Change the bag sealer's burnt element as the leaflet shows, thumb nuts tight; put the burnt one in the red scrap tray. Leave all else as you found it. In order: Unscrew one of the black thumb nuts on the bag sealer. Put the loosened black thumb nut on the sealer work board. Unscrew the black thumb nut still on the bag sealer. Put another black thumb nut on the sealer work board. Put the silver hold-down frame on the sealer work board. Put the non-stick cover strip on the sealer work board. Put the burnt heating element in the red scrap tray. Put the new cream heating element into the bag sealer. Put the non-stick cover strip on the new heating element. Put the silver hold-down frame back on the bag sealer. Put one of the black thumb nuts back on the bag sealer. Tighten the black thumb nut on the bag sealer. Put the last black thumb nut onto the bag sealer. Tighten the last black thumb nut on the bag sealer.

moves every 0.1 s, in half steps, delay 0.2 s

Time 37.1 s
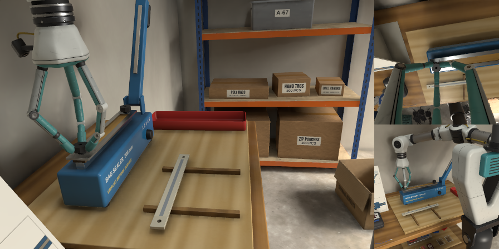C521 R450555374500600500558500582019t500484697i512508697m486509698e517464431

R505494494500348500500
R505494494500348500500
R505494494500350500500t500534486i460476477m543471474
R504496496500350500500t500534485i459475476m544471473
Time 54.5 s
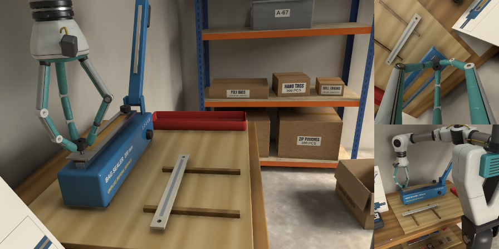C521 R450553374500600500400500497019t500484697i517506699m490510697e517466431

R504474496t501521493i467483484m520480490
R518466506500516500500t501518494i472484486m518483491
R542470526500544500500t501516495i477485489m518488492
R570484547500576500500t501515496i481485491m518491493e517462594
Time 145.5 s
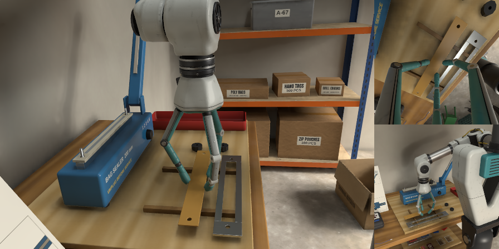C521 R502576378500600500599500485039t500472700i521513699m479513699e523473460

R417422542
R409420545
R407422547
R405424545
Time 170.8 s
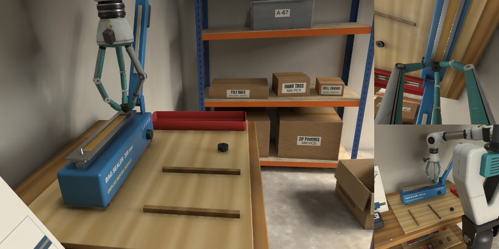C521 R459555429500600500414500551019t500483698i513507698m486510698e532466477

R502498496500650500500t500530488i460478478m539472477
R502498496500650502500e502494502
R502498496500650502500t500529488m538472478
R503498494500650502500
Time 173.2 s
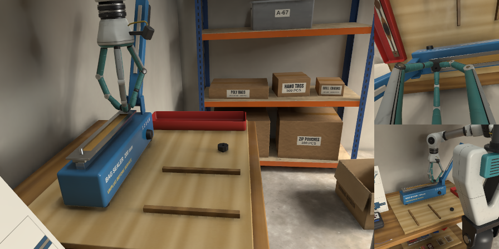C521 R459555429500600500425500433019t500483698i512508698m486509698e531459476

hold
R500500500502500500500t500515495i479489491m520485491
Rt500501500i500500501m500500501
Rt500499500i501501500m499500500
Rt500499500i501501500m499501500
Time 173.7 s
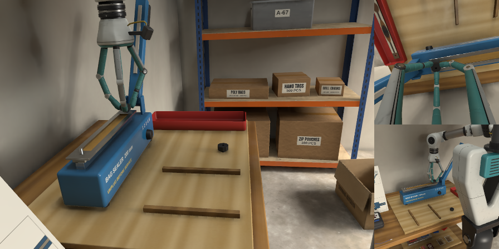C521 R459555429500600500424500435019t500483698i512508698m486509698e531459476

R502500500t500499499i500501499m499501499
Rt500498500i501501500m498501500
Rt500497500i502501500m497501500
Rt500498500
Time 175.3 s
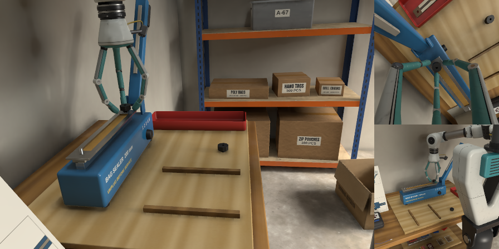C521 R459555429500600500538500407037t500475699i522513699m478513700e532462477

R502498496500356502500
R502498498500356502500
R502498498502356500500
R502498498502356500500
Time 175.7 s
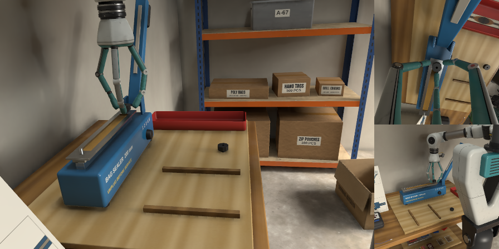C521 R459555429500600500594500466037t500475699i522513699m478513700e532462477

R502498498502356500500
R502496496500356500500
R502496498500356500500e498506500
R502496498500356500500
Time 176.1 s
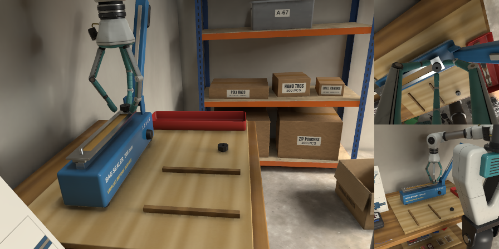C521 R459555429500600500588500547037t500475699i522513699m478513700e532464477

R502498498500358500500
R502498496500356500500
R502498498500356500500
R502498498500356500500
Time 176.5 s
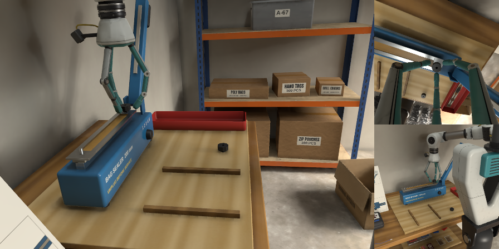C521 R459555429500600500524500597037t500475699i522513699m478513700e532465477

R502496498500356500500
R502496498500356500500e500500500
R502496498500356500500
R500498496500356500500
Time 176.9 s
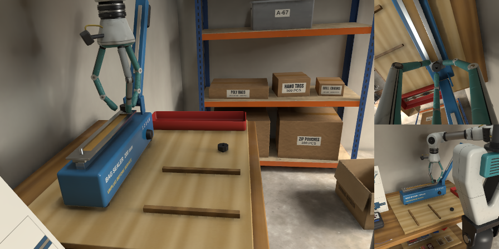C521 R459555429500600500435500576037t500475699i522513699m478513700e532467478

R500498496500356500500
R500498496500356500500
R502498498500382500500
R502496498500426500500
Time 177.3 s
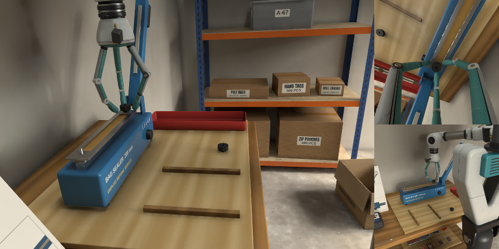C521 R459555429500600500400500503037t500475699i522513699m478513700e532467478

hold
hold
hold
hold
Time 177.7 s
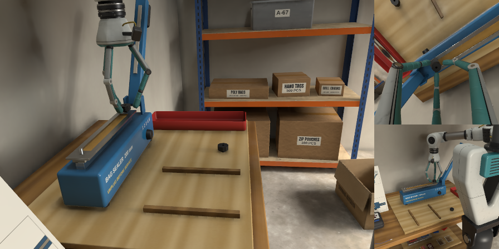C521 R459555429500600500404500471037t500475699i522513699m478513700e532467478

Rt500502501i499499501m503498500
Rt500504501i497498501m505497500
Rt500505500i496497500
Rt500506500i495497500m504498500
Rt500506498i493495498m507496498
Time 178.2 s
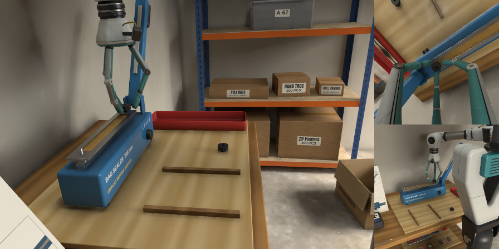C521 R459555429500600500404500471029t500479700i519511700m483510700e532467478

Rt500518494i478487491m522487491
R502498496500508500500t500519493i478487490m523487490
R502498496500546500500t500517494i480488491m521488491
R502498496502592500500
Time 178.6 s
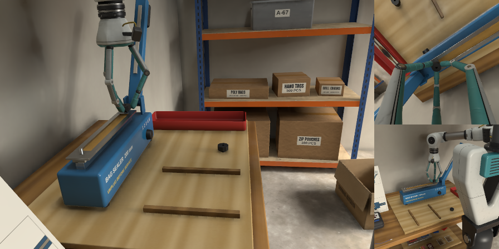C521 R459555429500600500404500471021t500483699i515509699m486508699e532468478

R502496496502626500500t500518493i478487490m522486490
R502496496500640502500t500519493i476485489m524485489e498494500
R502496496500642502500t500520493i475484489m525484488
R502496496500644502500t500523492i472483487m528482486
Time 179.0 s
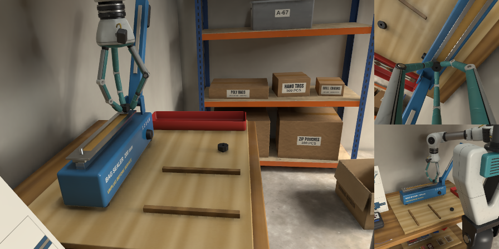C521 R459555429500600500405500532020t500483698i514509698m486508699e532467478

R502496496500644500500i472482487m529482486
R500496496500644500500
R500496496500644500500t500522492i473482487m528483487
R500496496500644502500e500494500
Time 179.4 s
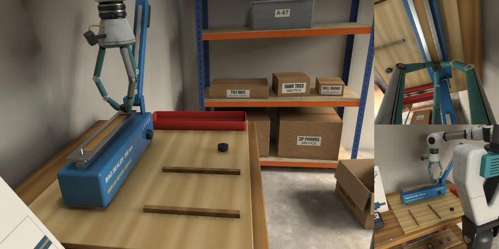C521 R459555429500600500451500587020t500484698i514509698m487508699e532466478

R500498496500644502500t500521492i474483488m527483487
R500496498500644502500
R500498498500646500500
R500498498500646500500t500522492i472481486m528482486
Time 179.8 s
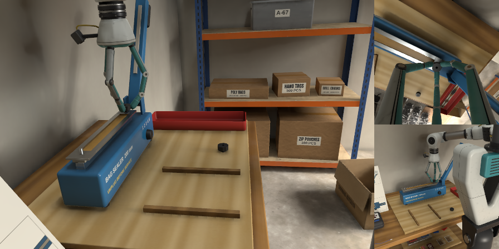C521 R459555429500600500541500591020t500484698i514509698m487508699e532465478

R500496498500646500500t500523492m529481486e498492498
R500496498500644500500
R502496498500644500500
R502498498500644500500
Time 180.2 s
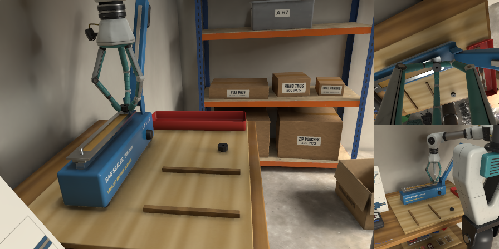C521 R459555429500600500592500539020t500484698i514509698m487508699e532465477

R502498498500644500500
R502498498502644500500t500522492i473482487m527482487
R502498498502644500500e500492498
R502498498502644500500
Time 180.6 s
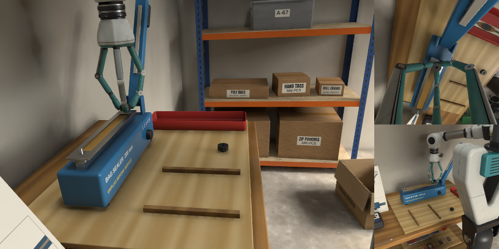C521 R459555429500600500591500458020t500484698i515509698m487508699e532463477

R502498498500644500500
R502496498500644500500
R502498498500646500500
R504498498500646500500e500488498
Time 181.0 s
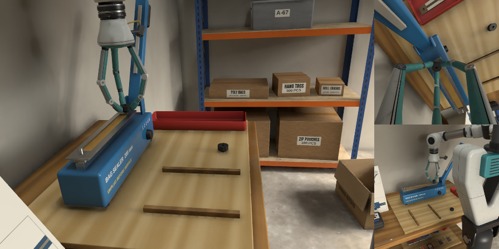C521 R459555429500600500529500404020t500483698i515509698m487508699e531462477

R504498498500644500500
R504498498500636500500
R502498496500598500500
hold
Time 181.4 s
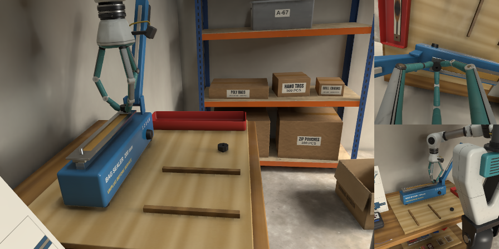C521 R459555429500600500440500420020t500483698i515509698m487508699e531459476

hold
hold
hold
Rt500516495i479486491m521486491
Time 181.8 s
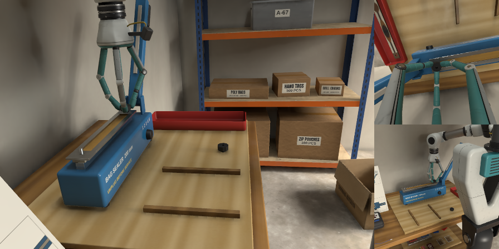C521 R459555429500600500423500436020t500483698i514509698m487508699e531459476

Rt500506499i493495498m507495498
Rt500499500i501500500m499500500
Ri501501500m499501500
Rt500499500i501501500m499501500
Rt500498500i502501500m499501500
Rt500495500i504502500m495503500
R502496498t500494500i504502500m494503500
Rt500497500i504502500
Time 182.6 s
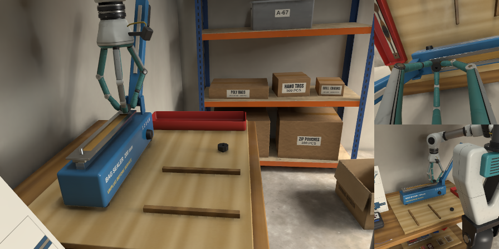C521 R459555429500600500424500435027t500479699i517510699m484510699e531459476

hold
R502498498500494500500
R502498498500454500500
R502498498500410500500
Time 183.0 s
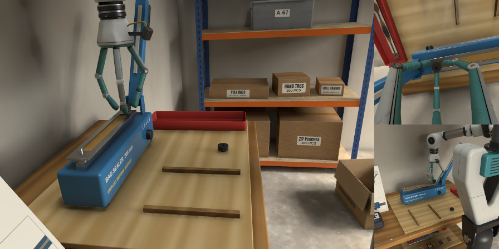C521 R459555429500600500424500435037t500475699i522513699m478513699e531459476

R502498498500374500500t500499500
R502498498500360500500t500499501i500500501
R502498496502356502500
R502498496502356502500
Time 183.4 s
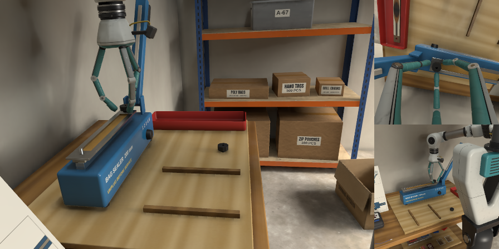C521 R459555429500600500475500403038t500474699i522513699m478513699e531461476

R502496496500356500500
R502496498500356500500e500506500
R502498498500356500500
R502498498500356500500
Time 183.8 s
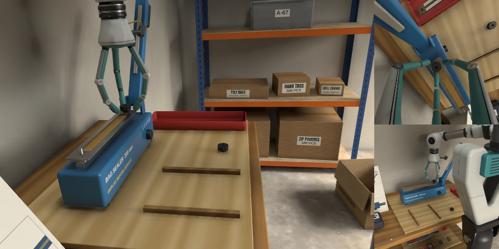C521 R459555429500600500546500411038t500474700i522513700m478513699e532462477

R502498498502356500500
R500498498502356500500
R502498498500356500500
R502498498500356500500
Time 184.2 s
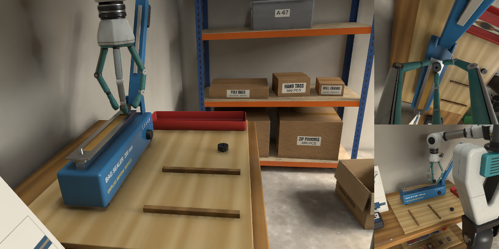C521 R459555429500600500597500475038t500474700i522513700m478513699e532463477

R502496498500356500500
R502498496500356500500
R502498496500356500500
R502498498500356500500e502506502
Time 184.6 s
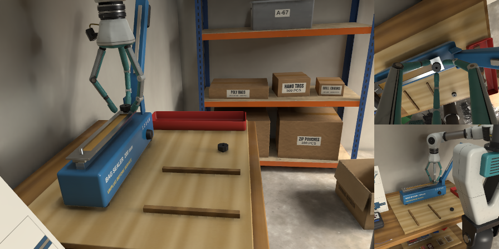C521 R459555429500600500577500564038t500474700i522513700m478513699e532465477

R502498498500356500500
R502496498500356500500
R502496496500356500500
R502496498500356500500
